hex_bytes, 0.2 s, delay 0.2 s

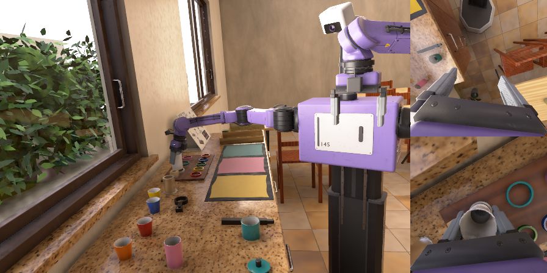R -212 463 1494, -28 95 12, 44 1 90, 60. L 382 168 731, 0 100 0, 78 0 -63, 94. Base. Camera 543, -2 23 97, 99 10 0

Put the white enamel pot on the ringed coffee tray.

7FA7FF8008008008006BD800800800800800800000800800800
